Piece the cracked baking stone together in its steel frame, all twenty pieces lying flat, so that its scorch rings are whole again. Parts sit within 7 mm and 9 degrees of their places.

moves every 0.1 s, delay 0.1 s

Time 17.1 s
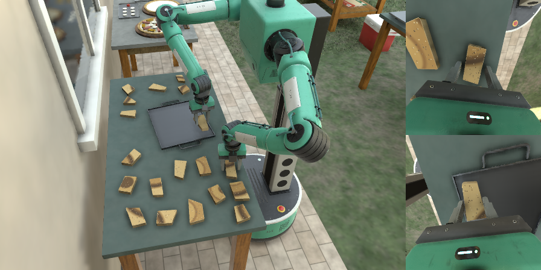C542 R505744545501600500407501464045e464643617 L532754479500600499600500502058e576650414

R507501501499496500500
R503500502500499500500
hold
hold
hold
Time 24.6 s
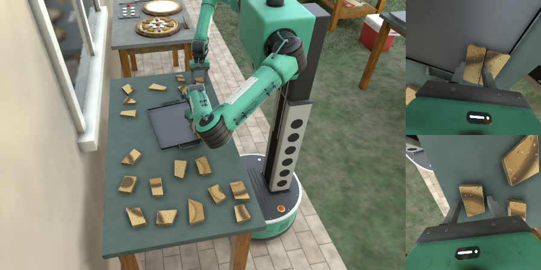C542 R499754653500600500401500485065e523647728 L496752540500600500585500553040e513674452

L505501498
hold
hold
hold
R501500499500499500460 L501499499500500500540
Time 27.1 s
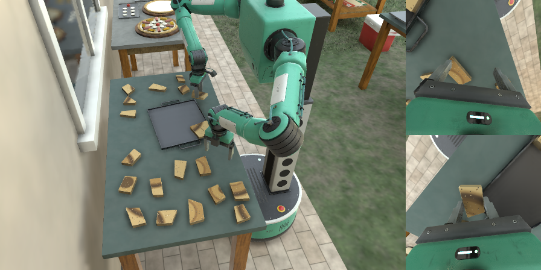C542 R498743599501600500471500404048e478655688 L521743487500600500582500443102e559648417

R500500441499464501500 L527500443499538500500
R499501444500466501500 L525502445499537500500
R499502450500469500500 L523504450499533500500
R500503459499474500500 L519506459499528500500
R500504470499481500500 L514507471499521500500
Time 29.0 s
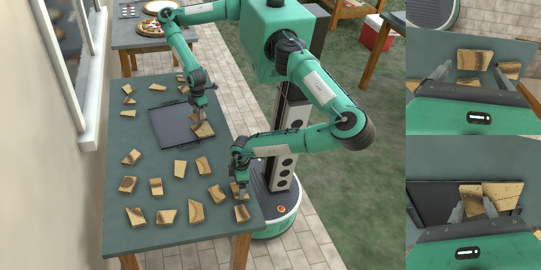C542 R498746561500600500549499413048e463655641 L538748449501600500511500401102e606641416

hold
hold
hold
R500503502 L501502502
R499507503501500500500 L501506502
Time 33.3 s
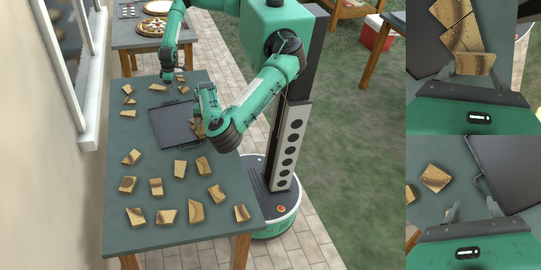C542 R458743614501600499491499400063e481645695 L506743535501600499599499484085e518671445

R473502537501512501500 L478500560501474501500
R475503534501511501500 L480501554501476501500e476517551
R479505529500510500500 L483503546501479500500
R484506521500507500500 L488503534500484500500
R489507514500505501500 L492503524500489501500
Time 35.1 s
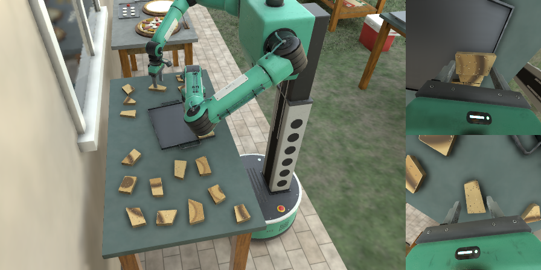C542 R440748637500600499465500406063e488645703 L492746573499600500591501541085e502685481

hold
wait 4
R501502499 L501502499
R500506500 L501506499499500499500
R500508500 L501508499
R501509500 L501507500500500500500
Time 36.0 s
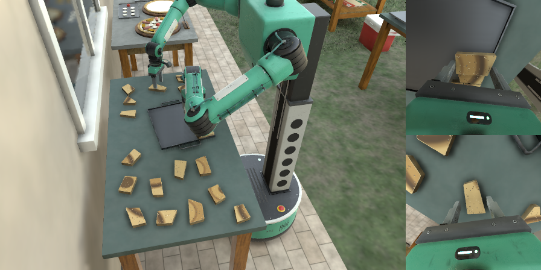C542 R440749637500600499465500406063e487646703 L492748572500600499591500541085e502686481

R502508499 L501506500
R502506499500501501500 L501505499
R501503499 L501504499
R501501499500500500500 L501504499
L503504498
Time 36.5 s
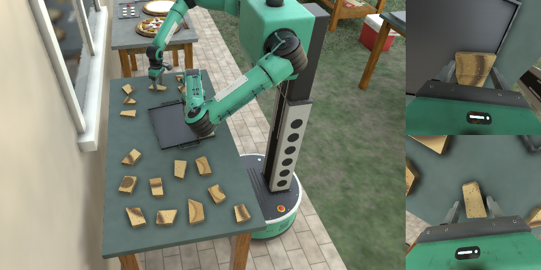C542 R440753637500600499465499407063e487648702 L492751573500600499591500541085e503688482

L504503497
R501499500 L504501498
L503499499
hold
hold
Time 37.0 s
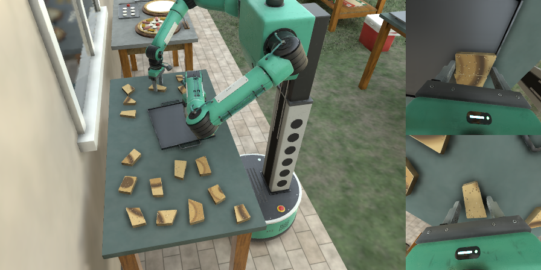C542 R439754637500600499465499406063e487648702 L493753572500600499591500541085e504689481

R501499499500500500460 L501499499500500500520
R501499499500500500460
R502498499500500500460
R502498499500500500490
R501497499500500501490
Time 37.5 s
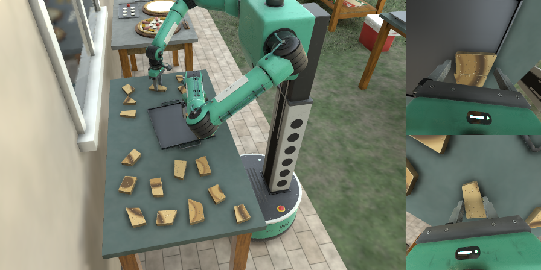C542 R439754637500600499465499406046e487648702 L493753572500600499591500541105e504688481

R501492499500500501490 L501494499
R501486499 L501487498
R503479497500501500500 L500481494500502500500
R507475494500503500500 L497478486500506500500
R515479488501506500500e499489500 L491482469500514500500
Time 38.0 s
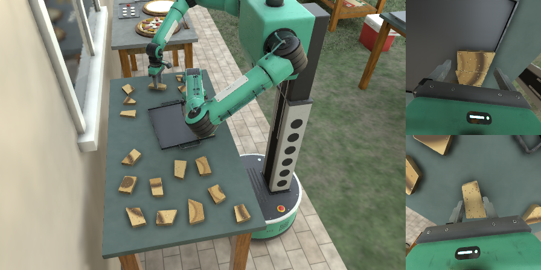C542 R440749636500600499464499407046e488646703 L492749571500600499592500540105e503686480

R522486481500509500500 L486489452500522500500
R527492476500511499500 L482494439500528500500e514470449
R529496474500512500500 L480497434500531500500e519469449
R531499474500512500500 L478499432500532500500e523471452
R531499475500512500500 L479500433500531500500e526474456
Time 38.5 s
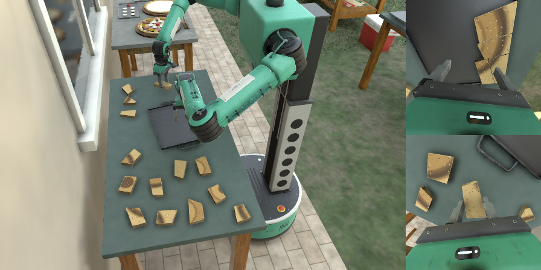C542 R451742627500600500449500414046e487643702 L484743545500600499600500499105e508673458

R531499475500513500500 L479499433500531500500e527476461
R531499474500513500500 L479499432500532500500e527479467
R531499474499512499500 L479500432500532500500e527481471
R530499475499512499500 L479499434500532500500e524482476
R530499475500513500500 L479499434500532501500
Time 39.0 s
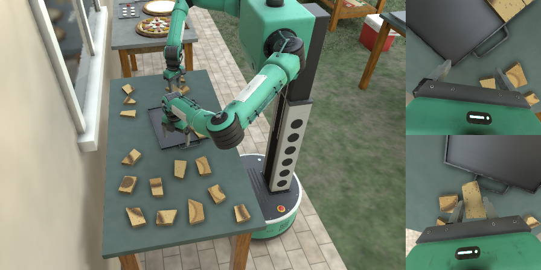C542 R467742613500600499431500428046e483646697 L472743509500600500583499444105e523660437

R530499475500513500500 L479499434499532501500
R530499475500512500500 L479501434499531500500
R529501477500512500500 L480502438500530500500
R525502480500511500500 L482504444500527500500
R522503482500509500500 L485506452500523500500e501498499
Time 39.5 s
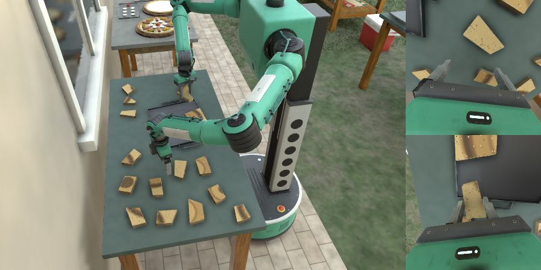C542 R483743600500600500416500446046e477653687 L460744473500600500539500408105e534655428

R516504487500506500500 L489507465500517501500
R512504492499505500500 L492506476499512501500
R507502496 L497505488499507500500
R504501499500501500500 L499502496
L500500499500501500500
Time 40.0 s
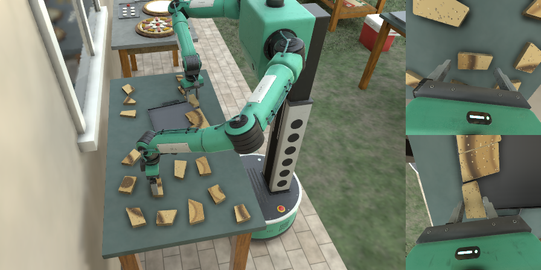C542 R490745593500600499410500456046e474658680 L454748456501600500511500401105e535655428

R501500501
L501499501
hold
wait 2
R501499502 L501499502
R500500503
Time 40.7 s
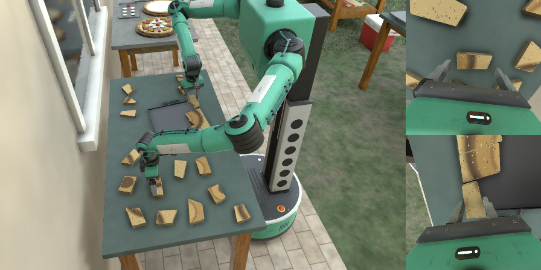C542 R491745593500600500410500456046e474659680 L454748455501600500510500400105e535655428

L501498502
R501499501
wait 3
L501499501
hold
hold
R500503501 L501502501
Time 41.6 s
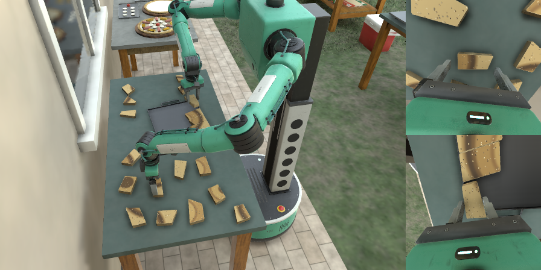C542 R491746593500600500410500456046e474659680 L454748456501600500510500400105e535655428

R499506501 L501506500
R499508501e499501499 L501509500
R500507501 L501509500
R502505500 L501508501
R502504499 L501506501
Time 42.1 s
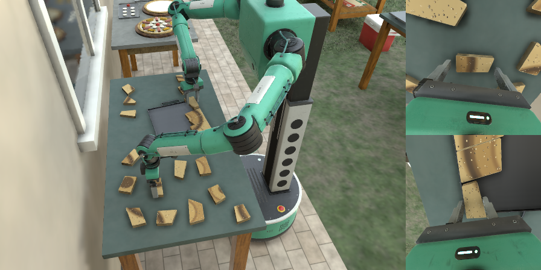C542 R490749594500600500410500456046e474660680 L454752455501600500510500400105e534657428

R502505500 L501503501
R502506501 L501501501
R502504501 L501500501
R502503501
hold
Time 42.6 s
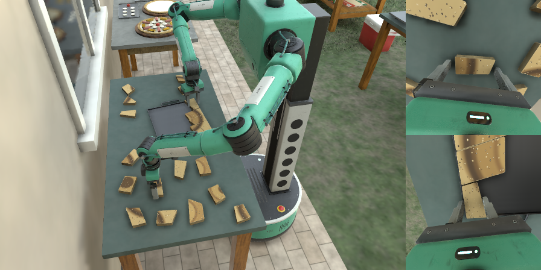C542 R491752593500600500410500456046e475662679 L454754456501600500510500400105e534658429

hold
hold
R501499500499500500525 L501499501500500501460
L501499501500501501460
L501499501500500500460
L501499501500500500490
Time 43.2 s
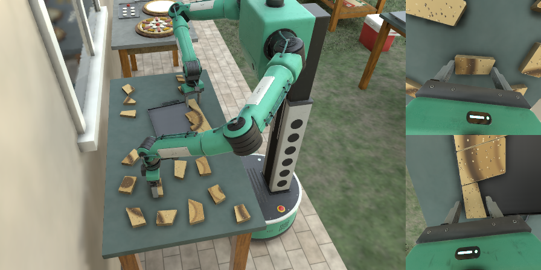C542 R491753593500600499410500456070e475662679 L454754456500600500509500400088e534658429

R501497501 L501495501500500500490
R501491501 L501489500500500500490
R501485502 L501481503
R500480504 L504476508500499500500
R498480511 L509476520499498500500
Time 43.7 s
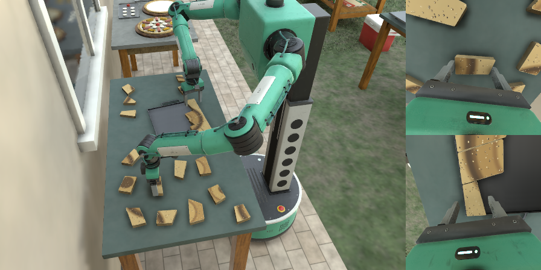C542 R491749593500600499410500456071e475661680 L454750456500600500509500400088e535656428

R495486519 L515482537500496500500e497491500
R493492526 L520489551500494500500
R490497530500499500500e514487526 L523495559500493500500
R490499532 L525499563500493499500
R490499531 L525499562500493499500
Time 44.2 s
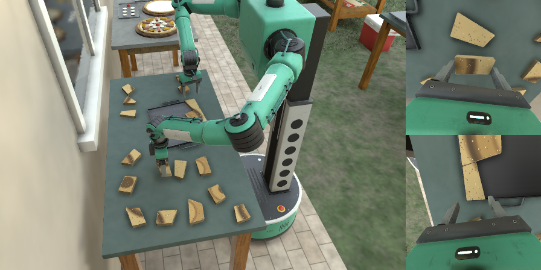C542 R487743604500600499410500456071e480654692 L462743476500600499518499402088e534653428

R491499531 L525499562500493500500
R490499531 L525499562501493500500
R491500530501499500500 L525500561501493500500e474511522
R491502530 L524501560500493500500e471511526
R491504528 L522501555500493500500
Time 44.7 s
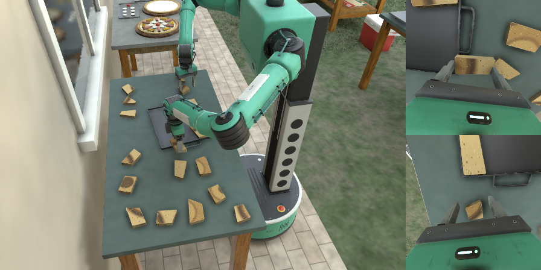C542 R481743620500600499411500455071e491649706 L475743510500600500531500405088e523658436

R492506525 L520502549500494500500
R495506519 L516503538500495500500
R496507513 L512504527501497500500
R498506508e501497502 L508503517501498500500
R500504503e499498500 L505502508
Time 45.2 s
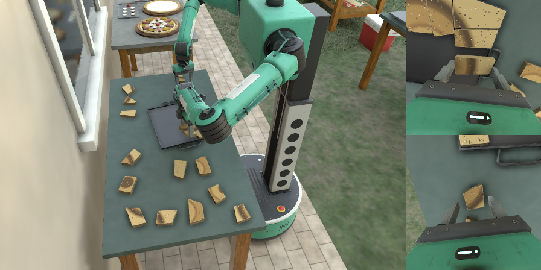C542 R477746633500600499411500455071e499648713 L484745534500600499540499408088e512665449

R500502500 L502501503
hold
L501499499
hold
hold
hold
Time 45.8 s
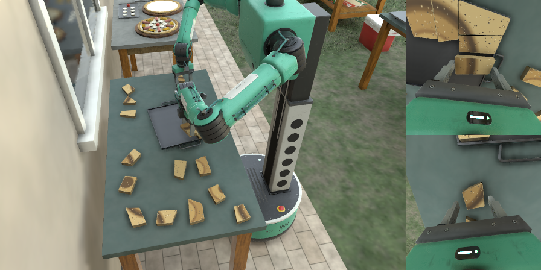C542 R477748633500600499411500455071e499648713 L485746536500600500541500409088e511666451

L501499499
R502498499 L501499498
R502498498
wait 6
R500503500 L501503499
R500506501 L501507500
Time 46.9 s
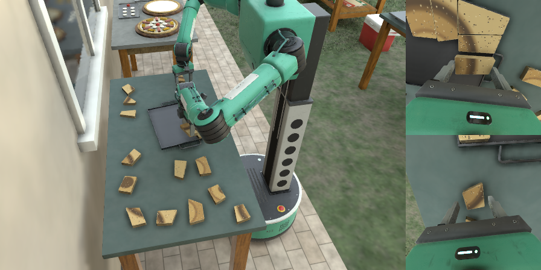C542 R477748633500600499411500455071e498648713 L485746536500600500541500409088e511666450

R500508501 L501508500
R500509500 L501507500
R501508500 L501506499
R501506500 L501505499
R501504499 L501505499
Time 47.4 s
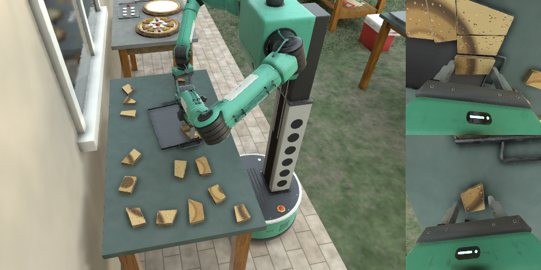C542 R476752634500600499411500455071e498650712 L485750536500600500541500409088e512669451

R501502499 L502505500
L504504499
L505502499
L504501499
hold
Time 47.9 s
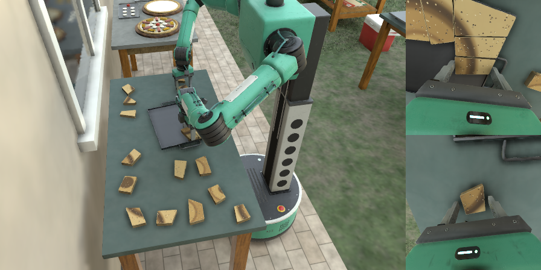C542 R476754634500600500411500455071e497651712 L486753536500600500541500409088e512670451

hold
hold
R501499500500499500460 L501499499500499501510
R501499500500499500460
R502499499500500500460 L501499500500500500500
R502499499500500500460
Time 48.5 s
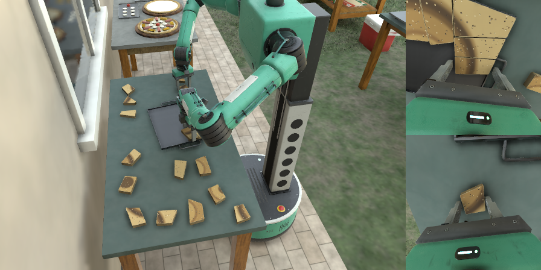C542 R476754634501600499411500454054e497651712 L486753535499600500541500409098e513670451

R501499499500500501490
R501499500500500501490
R501496500500500500490 L502496499
R501490499 L502491499
R501482497500502500500 L502484496500499500500
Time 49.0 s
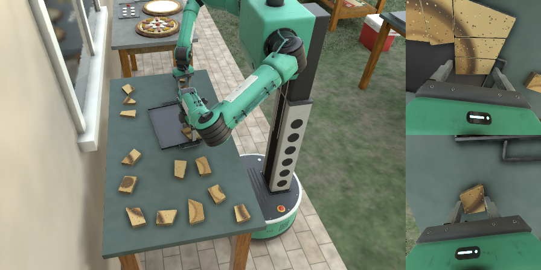C542 R477753634500600499411500454053e498651712 L487753536500600500541500409098e512670451

R502476495500504500500 L503479492500496500500
R502477488500510500500 L508480479501489500500
R503482476501519500500e483497486 L515485459500480500500
R505490466501527500500 L520492443500473500500e545488457
R504495461500531500500 L522497434500468500500e556488455
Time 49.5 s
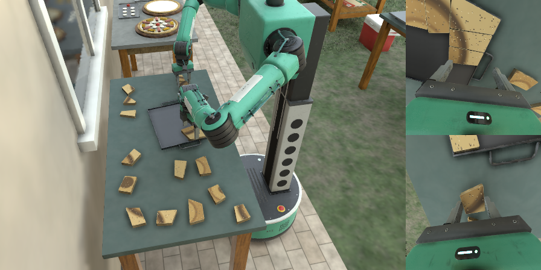C542 R477744628500600499405500469053e496648711 L490744526499600500556500417098e520665441

R504498461500532500500 L523499431500466500500e563487458
R505500461500534500500 L524500431500465500500e566484463
R505500462500534501500 L524500433500466500500
R504499461499534501500 L524499432500466499500
R504499462499533500500 L523500433500466499500
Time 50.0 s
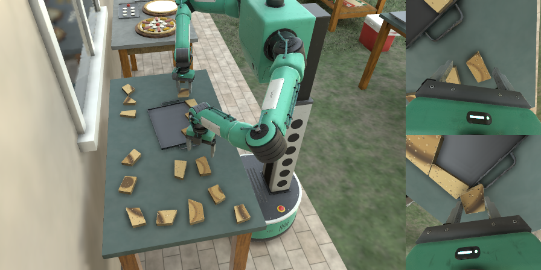C542 R479743607500600500404500529053e483655695 L502743490499600500594501466098e554657419

R504501463500532500500e483516466 L523502433500466500500
R504502466500530500500e486516467 L521504439499470500500
R503503470499527500500e490515472 L518506447499474500500
R503504476499521500500 L515506458500478500500
R502504484500515500500 L511506471500484500500
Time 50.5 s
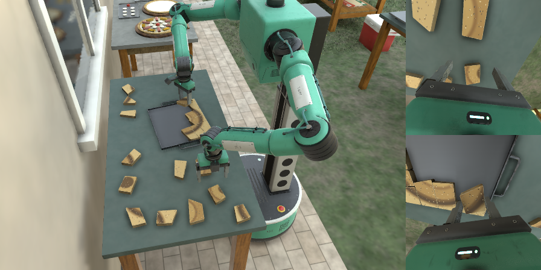C542 R481744587500600500436501576053e475664678 L513745455500600500597500524098e584647413

R502503491500510500500 L507506482499491499500
R501502496 L504504491499496499500
R501501499500502500500 L501502498500498500500
hold
hold
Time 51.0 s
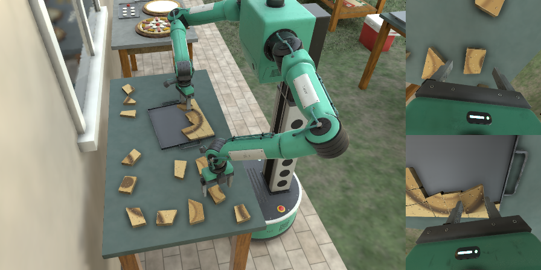C542 R481746582501600500449500586053e474668673 L516748445501600500592500540098e589646413

hold
hold
hold
R500499503 L501498503
hold
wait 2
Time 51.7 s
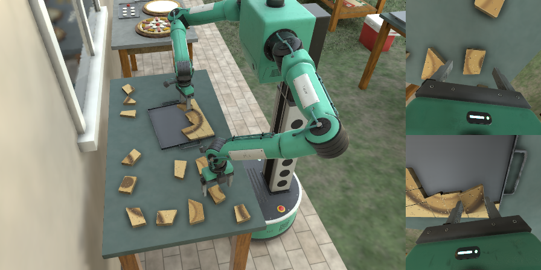C542 R481746582501600500449500586053e474668673 L516748446500600500592500540098e589646413

L500499501
hold
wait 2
R501503502 L501502501
R501506502500501501500 L501506501
R501507501 L501509501
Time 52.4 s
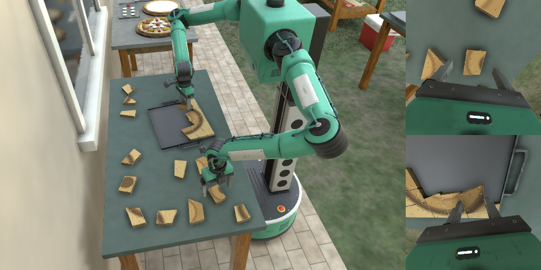C542 R481747583501600500449500586053e474668673 L516749446500600500592500540098e589646413

R500507501 L501509501
R500506501 L501508501
R501504501 L501506501
R501504501 L501504501
R501504501
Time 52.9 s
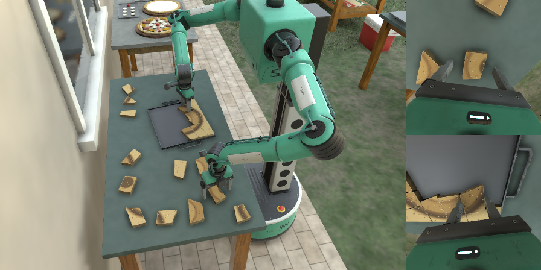C542 R481750583500600500450500587053e474670673 L516754446501600500592500540098e587648413

R503503501
R505501500
L501499501
hold
hold
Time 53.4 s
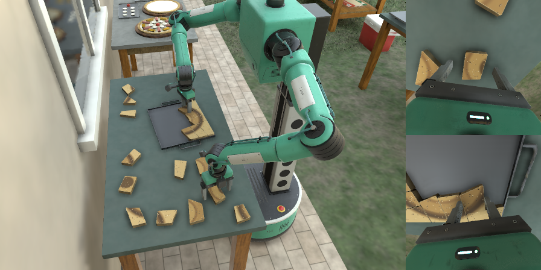C542 R482752582500600500450500587053e475671673 L516754446500600500592500540098e586648413

R501499502500500500518 L500499501500500500460
L500499501500500500460
L501499501500500501460
L501499501500500501460
L501499501500500500460
L500499501500500500490
